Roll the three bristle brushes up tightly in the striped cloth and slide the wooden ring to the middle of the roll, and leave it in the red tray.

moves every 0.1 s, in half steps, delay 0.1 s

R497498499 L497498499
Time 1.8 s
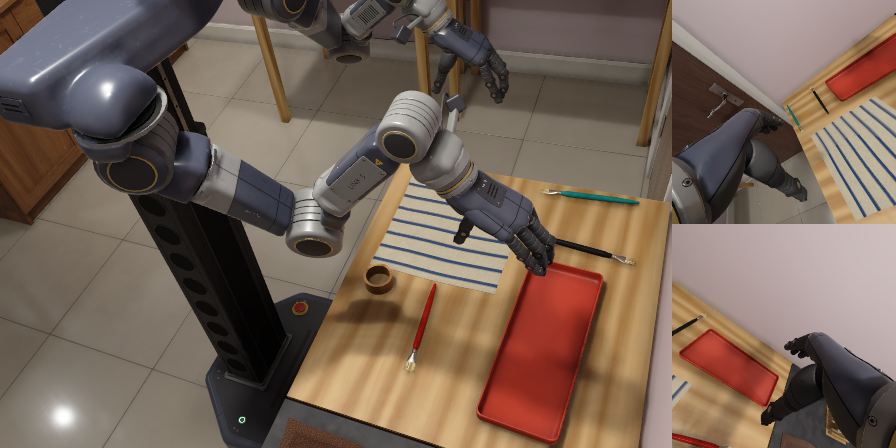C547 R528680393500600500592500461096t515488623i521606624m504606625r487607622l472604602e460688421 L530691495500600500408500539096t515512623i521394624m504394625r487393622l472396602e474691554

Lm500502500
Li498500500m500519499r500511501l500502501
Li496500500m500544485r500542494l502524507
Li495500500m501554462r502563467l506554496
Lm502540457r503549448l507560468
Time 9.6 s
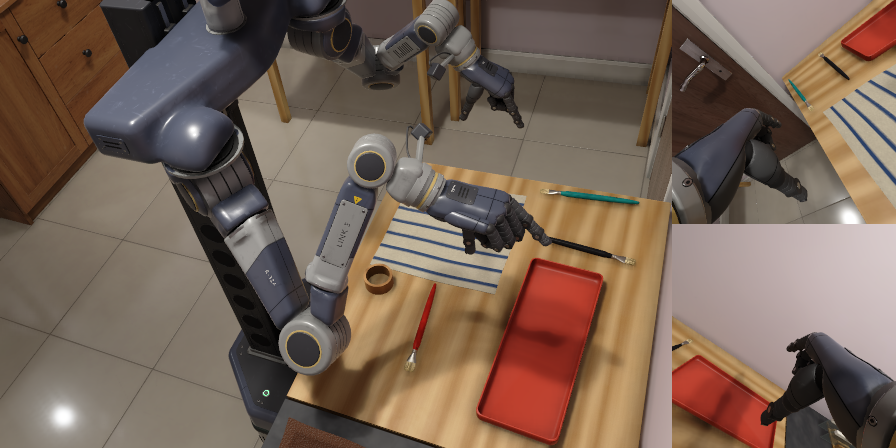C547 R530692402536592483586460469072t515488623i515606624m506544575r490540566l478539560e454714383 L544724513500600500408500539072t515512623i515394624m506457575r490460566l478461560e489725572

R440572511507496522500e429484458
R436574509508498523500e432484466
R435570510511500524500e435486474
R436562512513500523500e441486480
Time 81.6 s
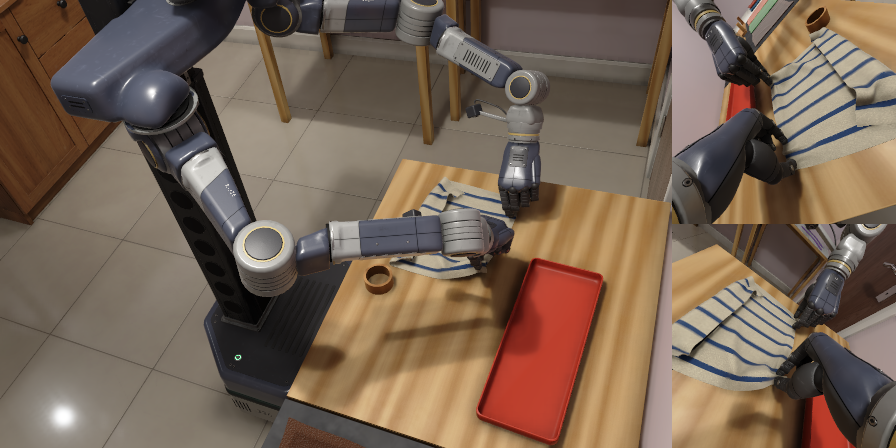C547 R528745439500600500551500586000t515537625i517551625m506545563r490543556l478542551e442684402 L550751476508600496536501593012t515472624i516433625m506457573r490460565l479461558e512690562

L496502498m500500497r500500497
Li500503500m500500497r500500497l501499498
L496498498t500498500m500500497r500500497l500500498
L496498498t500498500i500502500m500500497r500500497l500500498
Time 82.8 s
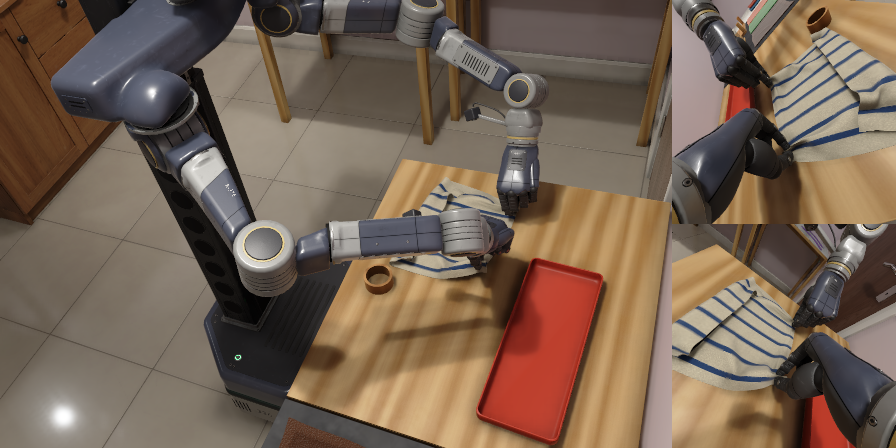C547 R528745439500600500551500586000t515537625i517551625m506545563r490543556l478542551e442684402 L549751474508600496536501593000t516461622i517445623m507456563r490458556l478458551e512690561

hold
Li501505499
Lt500495499
Lt500494498
Li501505498
Lt500493498i501506498
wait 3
L498500501
L495490503
L491478504501500502500
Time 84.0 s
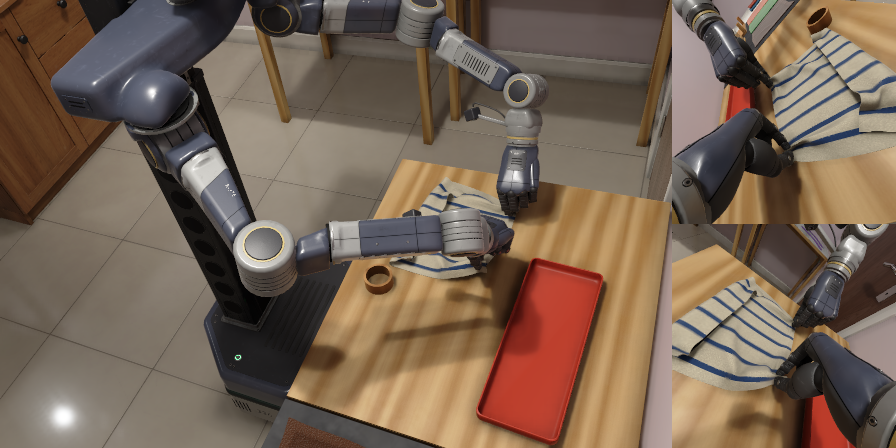C547 R528745439500600500551500586000t515537625i517551625m506545563r490543556l478542551e442684402 L549751474508600496536501593000t516460623i517445624m507455562r490457556l478458551e512690561

L486470507502500506500t500493498e505480504
L483468511503500508500
L489480509503500505500
L493494504i501507498
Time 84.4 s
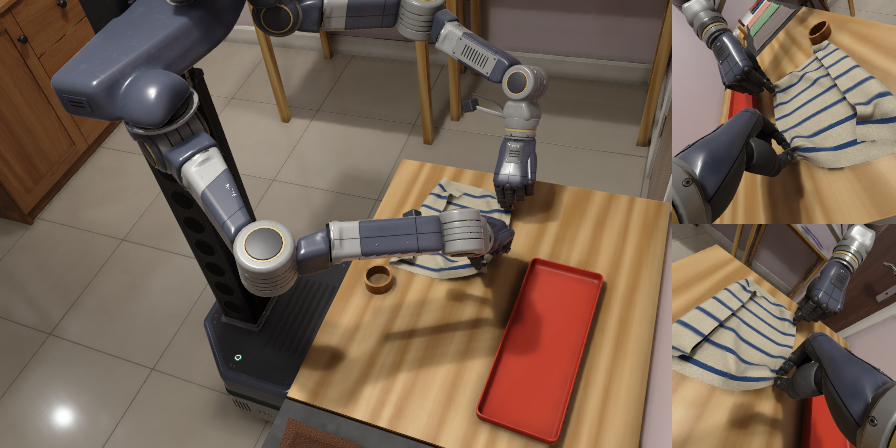C547 R528745439500600500551500586000t515537625i517551625m506545563r490543556l478542551e442684402 L546746475504600498536500593000t516460623i517445624m507455562r490457556l478458551e513686563

hold
L498498501
Lt500492497i501508497
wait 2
R487480502497504495500 L491480504498504497500
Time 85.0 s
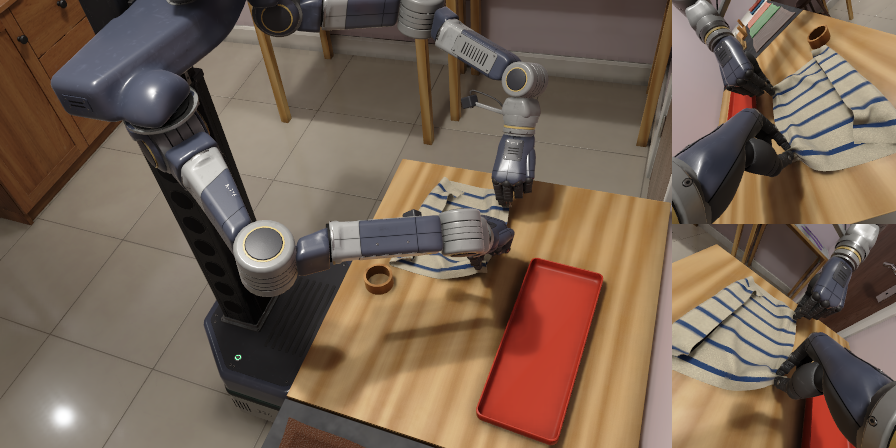C547 R528745439500600500551500586000t515537625i517551625m506545563r490543556l478542551e442684402 L546745476503600499536500593000t516460623i516446624m507455562r490457556l478458551e513686563

R471462507495506489500e460472469 L479458509496506493500
R454446514493506486500e446464462 L465442516493506490500
R445438522493504486500e443464466 L452436525495504489500
R441436527493502486500e444458470 L445436529494502487500
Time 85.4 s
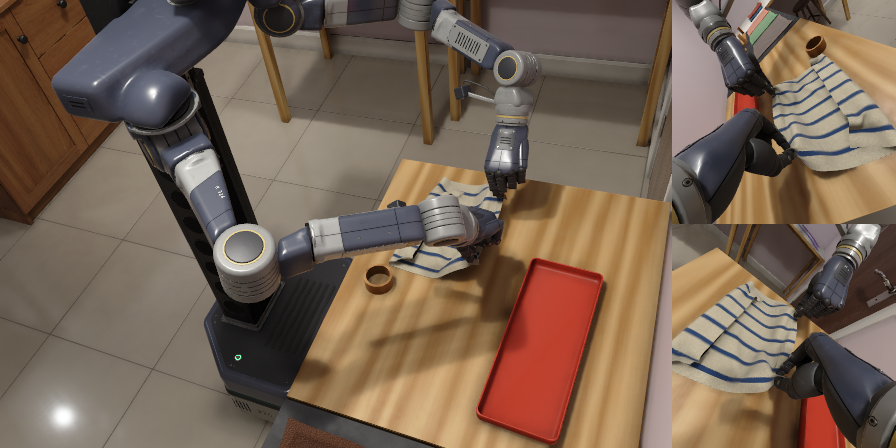C547 R523738440507600497554499584000t515537625i517551625m506545563r490543556l478542551e434679396 L542737477508600496539501592000t516460623i516446624m507455562r490457556l478458551e513684569

R439442531494500487500e451456477 L440444533492500488500
R435454536493500490500 L435454536493500490500
R430464539493500490500 L430464539495500489500e478478565
R424474541494500487500 L424476541494500487500e474480565
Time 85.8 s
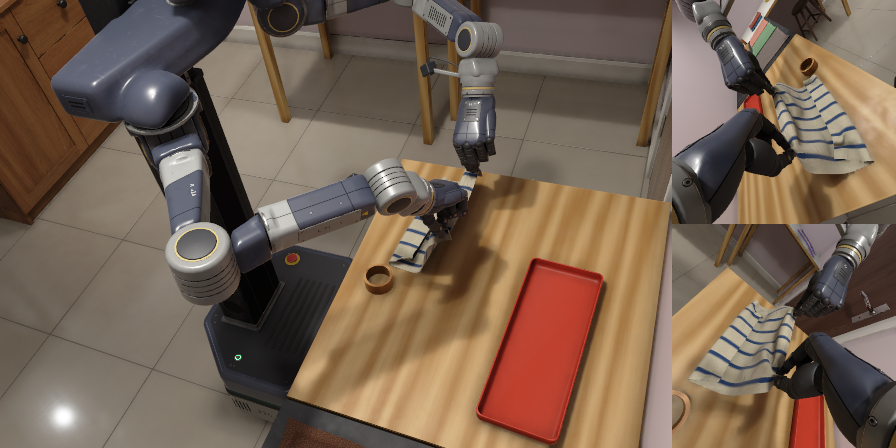C547 R510726446516598491555498584000t515537625i517551625m506545563r490543556l478542551e422669390 L530725484517598491539502592000t516460623i516446624m507455562r490457556l478458551e510678585

R421482543493500486500 L420486542493502486500e468492567
R421498543491500482500 L420500542491502482500e462500566
R421514543489500481500 L422516542489500481500e457504565
R422532542489498481500e467524493 L426532540489500481500e455516562
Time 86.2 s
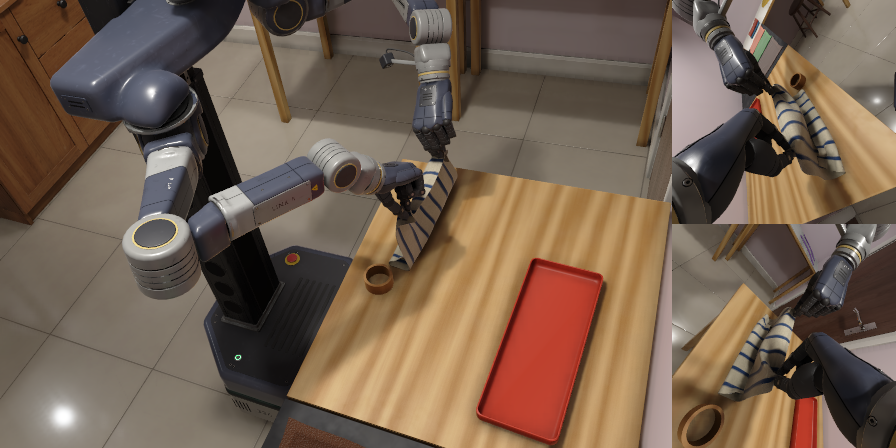C547 R494722455528595485555497584000t515537625i517551625m506545563r490543556l478542551e411660388 L514722493529595485540502592000t516460623i516446624m507455562r490457556l478458551e503675600

R429542538491498482500e468574492 L431542537489500483500e451530552
R437552532493500486500e466606499 L437552532491502487500
R445560529492500488500e464616507 L445560529495502489500
R455566526494500492500e461610517 L453568524497500492500
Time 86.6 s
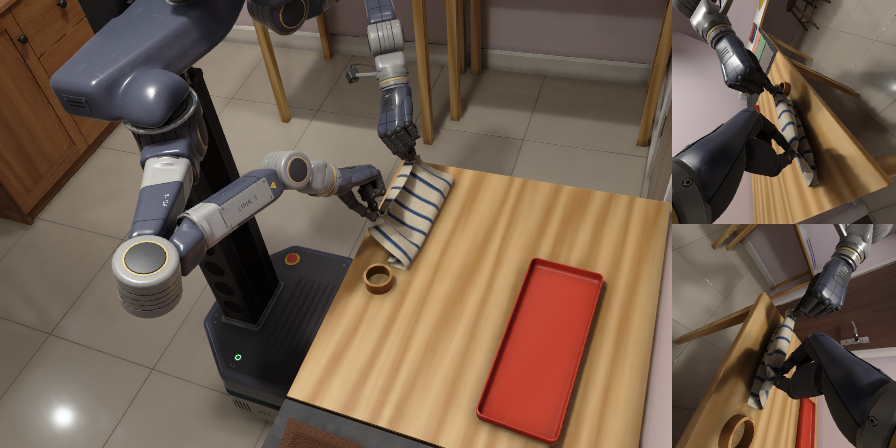C547 R479731463540589479554496584000t515537625i517551626m506545563r490543556l478542551e402673387 L499731501540589478540504591000t516460623i516446624m507455562r490457556l478458551e492681612

R463568520497500495500e458592523 L463568520
R476558514498500497500e466562521 L474556515499500498500
R487542509e477538516 L484542508
R492524503e488518508 L492524503
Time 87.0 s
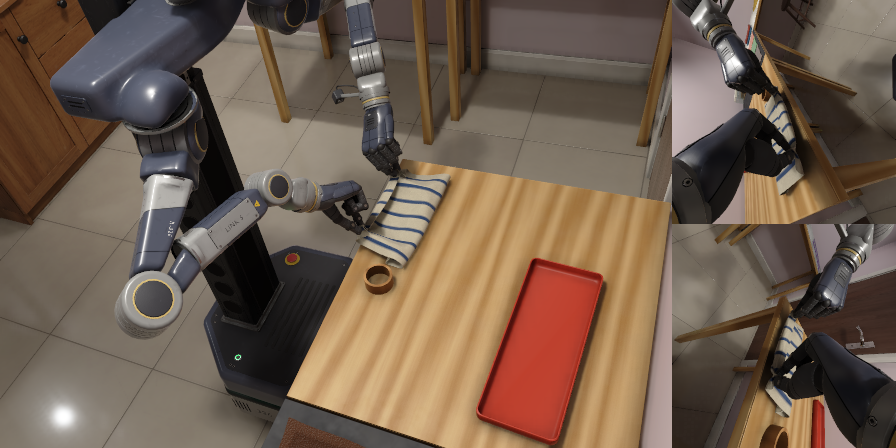C547 R471745467544587477554495584000t515537625i517551626m506545563r490543556l478542551e394694392 L491744505544587476540505591000t516460623i516446624m507455562r490457556l478458551e482693617

Re498502501 L498508501
hold
hold
hold
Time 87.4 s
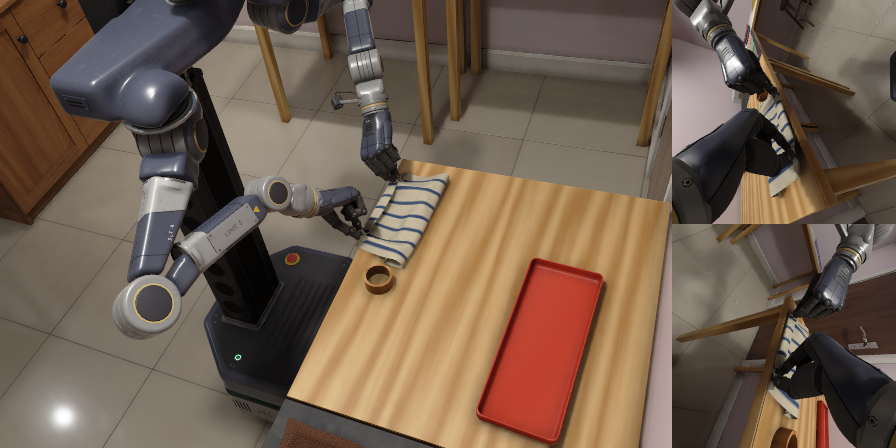C547 R470748468544587477554496584000t515537625i517551626m506545563r490543556l478542551e392696393 L490748505544587476541505591000t516460623i516446624m507455562r490457556l478458551e480695617

hold
hold
hold
hold
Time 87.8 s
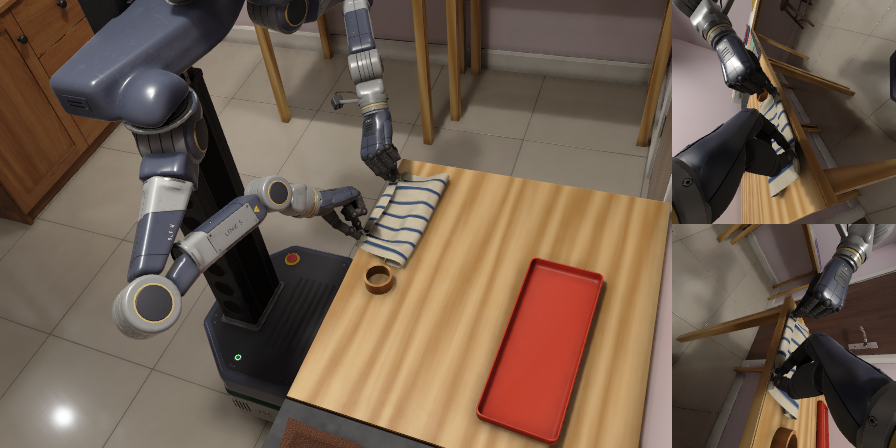C547 R470748468544587477554496584000t515537625i517551625m506545563r490543556l478542551e392696393 L490748505544587476541505591000t516460623i516446624m507455562r490457556l478458551e480695617

L498500501
Rt501511496i502489496m500500501r500500501l500500501 Lt500494498i501506498m500500501
Rt501504498i500499499m500499505r500499504l500500503 Lt500500499i500500499m500500504r500502503l500500502
Rt501495499i499510500m500500506r500498508l501498507 Lt499508501i499493501m500501508r500502507l501503505
Rt500492500i498513500m500498508r500499506l501498504 Lt500510501i499490501r500501505l501502504
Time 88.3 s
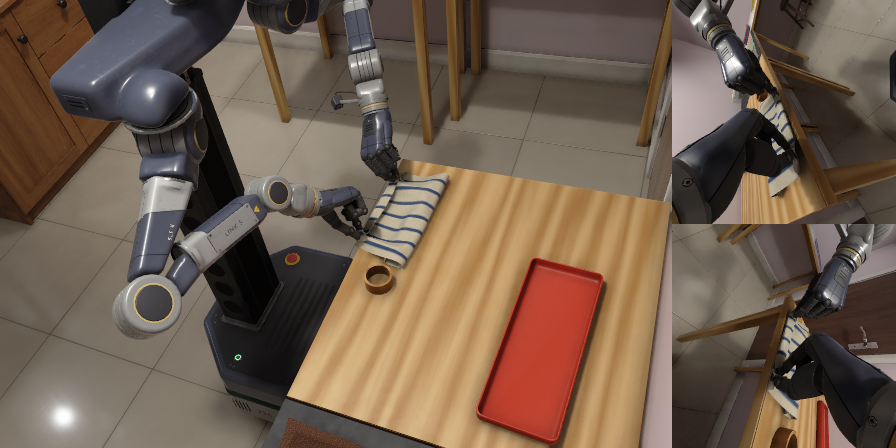C547 R470748468544587477554496584000t515537624i517552625m506544566r490542559l478542553e392696393 L490748505544587476541504591000t516461623i516445624m507455565r490459558l478459552e480695617

Rt500491500i498513500m500498505r500500502l500499502 Lt500509501r500500503l500501503
Rt500495500i499507500m500499504r500500502l500500502 Lm499500502r500500502l500500502
Rt500499500i500502500 Lm499500502
Rm500501501r500500502 Lm500500502r500500502l500500502
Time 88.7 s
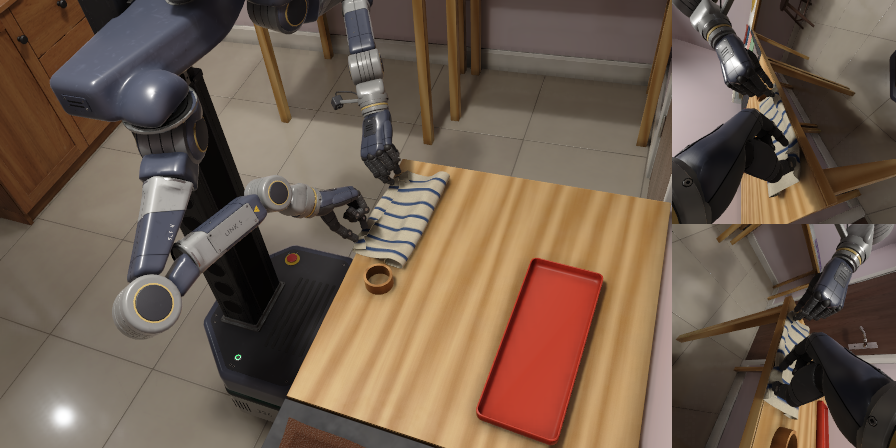C547 R470748468544587477554496584010t515529624i515565625m506542573r490541564l478540557e392696393 L490748505544587476541504591010t515471624i515436625m506456571r490459563l478461557e480695617

R494492499501500502500m500501501r500500502l500500501 L498492504m500500502r500500502
R489478495503500505500 L498480511503500505500m500500502r500500502l500500502
R491466482505500511500r500499501 L507468517507500510500
R495460467509500518500l501499501 L522462519508500516500
